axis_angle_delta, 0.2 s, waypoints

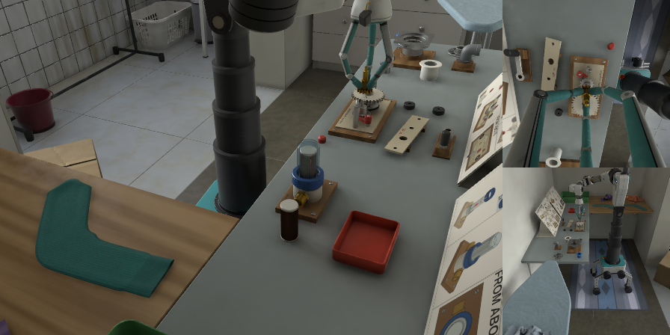R 387 -124 927, 0 0 -100, -87 48 0, 10, tips 0 -12 198, 10 5 198, -10 5 199. Base. Camera 543 -1124 1377, -34 76 -56, 92 38 -5

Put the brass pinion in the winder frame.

position: -0.3 0.3 -0.9; rotation: 0.72 0.64 -0.26 0.2; gripper: 0.0; thumb: 0.0 1.3 -0.4; index: -1.8 -1.0 -0.7; middle: 1.8 -1.0 -0.8
base: 0.0 0.0 0.0
